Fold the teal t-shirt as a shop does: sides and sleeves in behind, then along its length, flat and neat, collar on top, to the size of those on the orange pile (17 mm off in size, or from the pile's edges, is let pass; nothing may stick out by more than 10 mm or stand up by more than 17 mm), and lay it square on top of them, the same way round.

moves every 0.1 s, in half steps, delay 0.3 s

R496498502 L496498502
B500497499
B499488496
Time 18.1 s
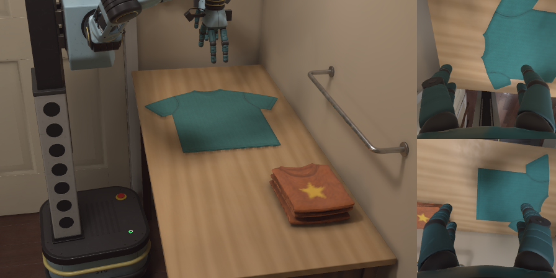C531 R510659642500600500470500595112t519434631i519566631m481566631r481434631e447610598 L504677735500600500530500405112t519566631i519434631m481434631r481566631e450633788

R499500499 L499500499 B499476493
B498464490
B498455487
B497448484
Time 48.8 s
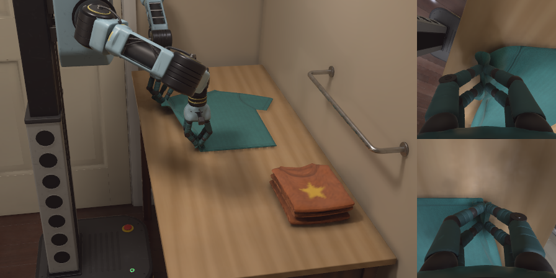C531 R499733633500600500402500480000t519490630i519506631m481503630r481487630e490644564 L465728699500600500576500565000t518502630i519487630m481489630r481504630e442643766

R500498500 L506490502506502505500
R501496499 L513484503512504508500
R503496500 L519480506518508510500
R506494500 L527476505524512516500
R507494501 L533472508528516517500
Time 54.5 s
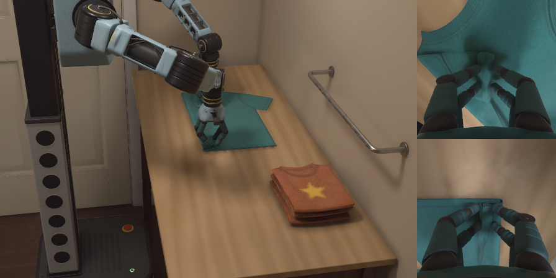C531 R511734635500600500402500480029t519476631i519522631m481522631r481478631e492645569 L509734709502600504595500468029t519524631i519478631m481478631r481522631e459641752

R511498502 L511498494
R516498503 L514498494
R517498505 L517500493
R520498504 L521498492499500501500
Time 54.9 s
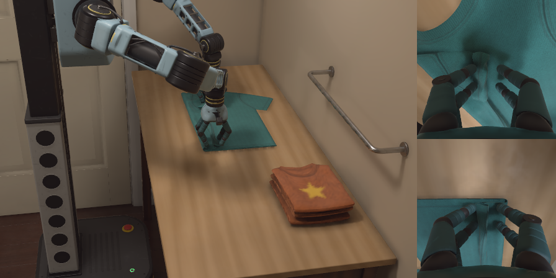C531 R513734635500600500402500480033t519476631i519525631m481525631r481475631e492645570 L511734708501600503595500468032t519524631i519476631m481476631r481525631e460641751

R523496504 L522496490497500500500
R526494504 L523492489
R527488505 L526488489
R527482505 L526482489
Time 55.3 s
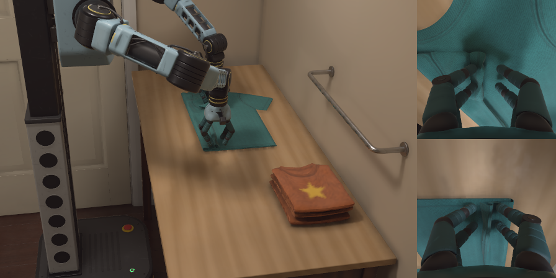C531 R516734636500600500402500480032t519476631i519524631m481524631r481476631e493645571 L514734707501600502595500468032t519524631i519476631m481476631r481524631e461642749

R527474505 L525474490499500501500
R526464504 L523464489
R523454504 L521454492497500500500
R519448503 L518450492
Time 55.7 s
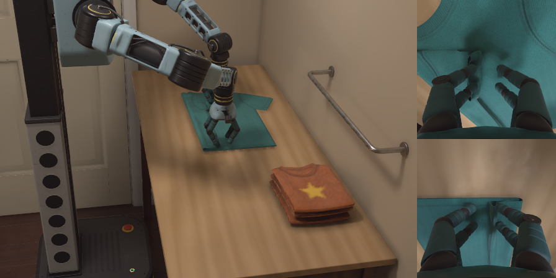C531 R520732637500600500402500480032t519476631i519524631m481524631r481476631e493644573 L518732706501600502595500468032t519524631i519476631m481476631r481524631e463642746

R513448503 L512448495
R509456502 L507456495
R506466500 L505466497
R503480500 L501478499499500501500
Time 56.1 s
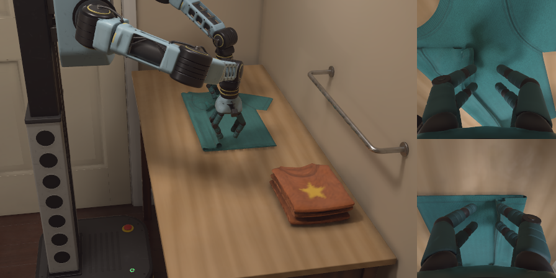C531 R524725638500600500402500480032t519476631i519524631m481524631r481476631e494641573 L522724704501600501595500468032t519524631i519476631m481476631r481524631e464639745

hold
hold
hold
R497498500
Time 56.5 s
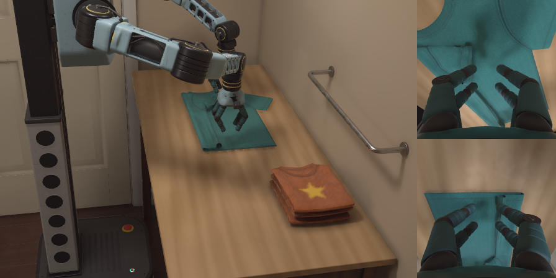C531 R525721638500600500402500480032t519476631i519524631m481524631r481476631e494640572 L523720704500600500595500468032t519524631i519476631m481476631r481524631e464637746

hold
R496498499t500506500i500494500m500494500r500506500 L497500500t500506500i500494500m500494500r500506500
R489498498i500490500m500490500r500510500 L487500502t500509500i500491500m500491500r500509500
R481500497t500506500i500495500m500495500r500505500 L475500504
R467502495501502499500t500505500i500495500m500495500r500505500e497494489 L457500510500502497500e485488529
R457504494t500503499i500497499m500497499r500503499 L441502512500504497500
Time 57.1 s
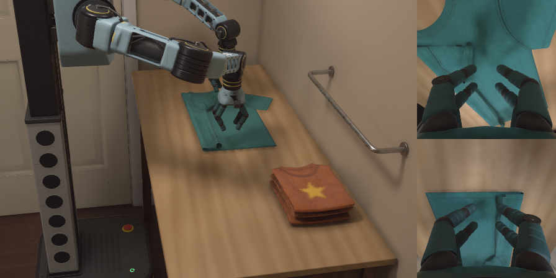C531 R525720638500600500402500480024t519480631i519520631m481520631r481480631e494640572 L522720704500600500595500468040t519529631i519472631m481472631r481528631e464637746

R447508493t500508497i500488496m500488496r500512496 L433506515500506497500
R446512492501500499500t500503499i500496499m500497499r500504499 L427510516
R449516492t500506498i500491497m500492497r500509497 L432512517500506500500
R453520493t500499501i500501501m500501501r500499501 L436516515
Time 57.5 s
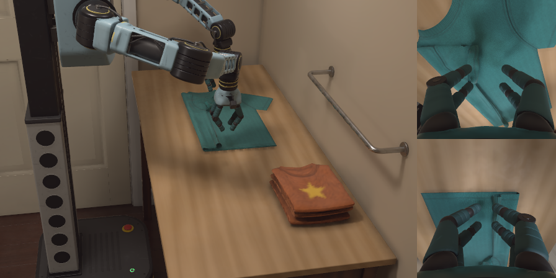C531 R520721637501600501402501481012t519486630i519514630m481514630r481486630e493639569 L515720705502600500594498466049t519533631i519467631m481467631r481533631e460635752

R458522493500500500500t500497501i500504502m500504502r500496502 L443518516499506501500
R463524494t500496502 L450522514
R467526495 L455526514500504500500
R473530495 L460532512500504500500
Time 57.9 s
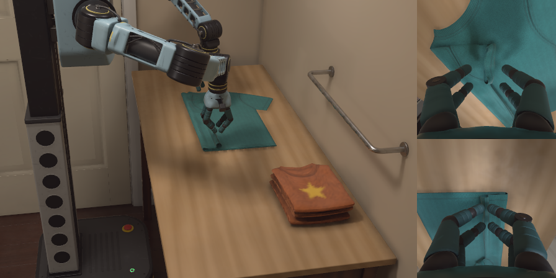C531 R513723636501600501402502481004t519489630i519509629m481510629r481491629e492640567 L506722708502600500593498464050t519533631i519467631m481467631r481533631e455635758

R477536496 L465540512500504500500
R481540497 L472546510
R486536498i500501500 L479544508
R489530498 L486538506500502500500
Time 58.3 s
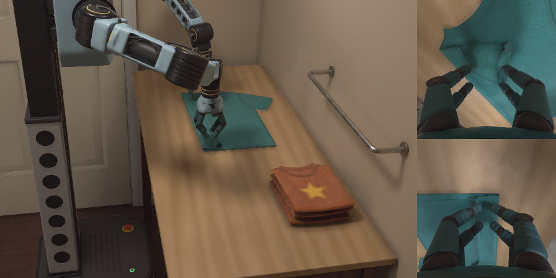C531 R508728635501600501402502481012t519485631i519514631m481514631r481486631e491642566 L499727710502600499592498462050t519533631i519467631m481467631r481533631e452637761

R493518499 L492524503
R496510499
hold
hold
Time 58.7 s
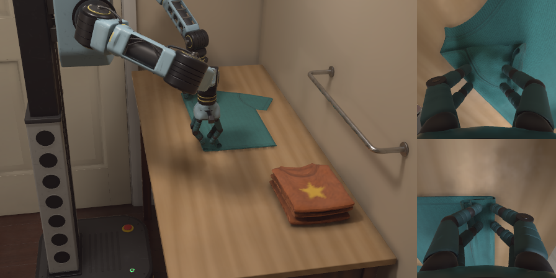C531 R506733635501600501402501481013t519485631i519514631m481514631r481486631e491645567 L496733711502600499592498460050t519533631i519467631m481467631r481533631e451640760

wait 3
L497500500
R499500499
R499502499
hold
R497502500
R497502500 L499500499
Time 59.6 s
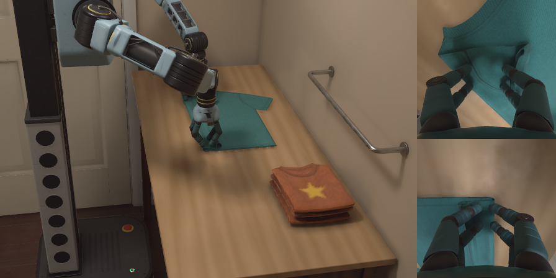C531 R506735635501600501402501481013t519485631i519515631m481514631r481486631e491645567 L496735711502600499592498460050t519533631i519467631m481467631r481533631e451640760

hold
hold
hold
hold
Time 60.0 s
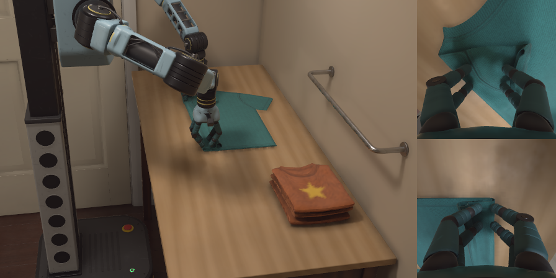C531 R506735635501600501402501481013t519485631i519515631m481514631r481486631e491645567 L496735711502600499592498460050t519533631i519467631m481467631r481533631e451640760

R500504500 L497502500
R500506500 L497504500
R499508499 L499506499
R499508499
L499500499
R499504499
